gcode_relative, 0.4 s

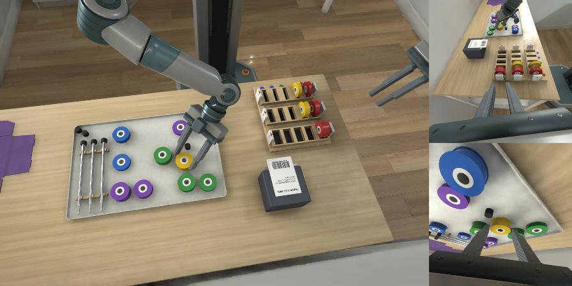R 709 -283 36, 38 -56 -74, 83 56 0, 62. L 682 314 166, 9 -66 -74, -99 -12 -1, 28. Base. Camera 1021 -265 786, -42 10 -90, 20 98 2

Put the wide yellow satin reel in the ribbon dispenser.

T1 G91 G1 X0.1 Y0.1 Z-6.3
